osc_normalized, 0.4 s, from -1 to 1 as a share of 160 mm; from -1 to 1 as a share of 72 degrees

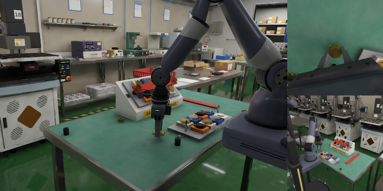R 383 237 34, 0 0 -100, 52 -85 0, 40. Base. Camera -129 871 404, 66 -70 -27, -72 -69 3

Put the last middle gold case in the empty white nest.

[-0.108, -0.465, 0.329, 0.004, -0.004, -0.101, 0.48, 0.000, 0.000, 0.000]
